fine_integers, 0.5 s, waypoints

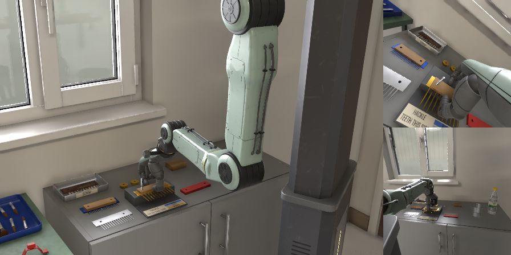R 483 -196 845, -7 8 -99, 88 -46 -10, 21, tips 22 28 129, 23 83 131, 8 54 75, -13 51 67. Base. Camera -319 1050 1653, 43 -83 -36, -88 -47 2
48263,-19618,84516,-25963,-15804,274,2108,2198,2844,12856,2259,8341,13055,834,5384,7541,-1328,5140,6669,0,0,0

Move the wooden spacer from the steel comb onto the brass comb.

48540,-18465,88723,-25956,-15797,242,2107,2205,2868,12857,2208,8317,13042,834,5284,8141,-1329,4938,7278,14,0,5
